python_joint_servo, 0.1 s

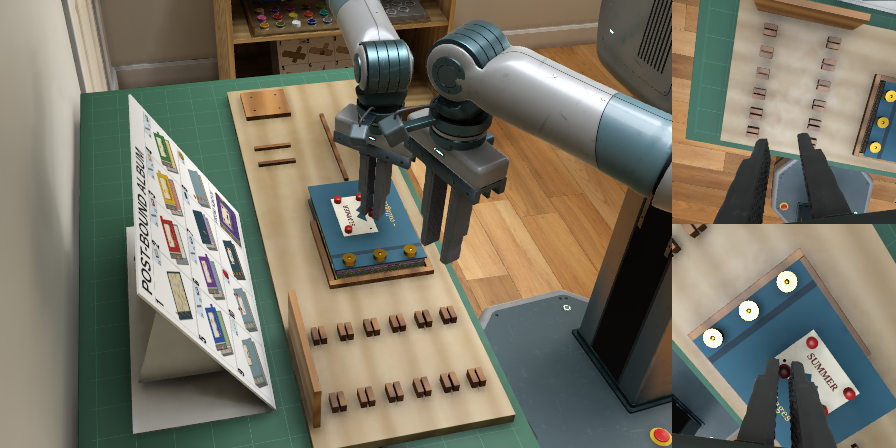R joints 79 14 -86 96 -101 92 42, 572 20 94, 0 0 -100, 64 -76 0, 11. L joints 99 49 -91 106 -83 94 -107, 584 273 245, 0 0 -100, 25 -97 0, 29. Torso joints 753. Base. Camera 959 926 924, -25 -71 -66, -95 31 3
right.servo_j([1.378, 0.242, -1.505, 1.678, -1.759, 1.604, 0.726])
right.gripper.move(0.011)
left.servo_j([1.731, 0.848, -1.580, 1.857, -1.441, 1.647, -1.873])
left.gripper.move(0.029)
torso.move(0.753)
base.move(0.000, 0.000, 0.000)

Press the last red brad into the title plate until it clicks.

right.servo_j([1.373, 0.241, -1.509, 1.674, -1.764, 1.599, 0.723])
right.gripper.move(0.000)
